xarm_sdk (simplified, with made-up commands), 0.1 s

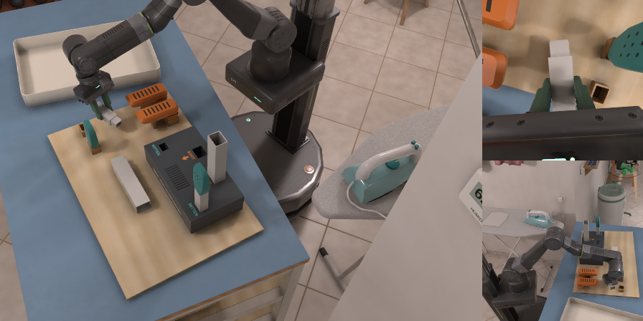R 682 -134 75, -3 25 -97, 99 16 1, 31. Base. Camera 1171 887 1278, -45 -40 -80, -72 69 6
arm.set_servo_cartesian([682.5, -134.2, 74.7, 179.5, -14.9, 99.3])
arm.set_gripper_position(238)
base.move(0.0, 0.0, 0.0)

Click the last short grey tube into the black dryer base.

arm.set_servo_cartesian([681.0, -131.1, 103.2, 179.5, -8.0, 104.8])
arm.set_gripper_position(164)
base.move(0.0, 0.1, 0.0)
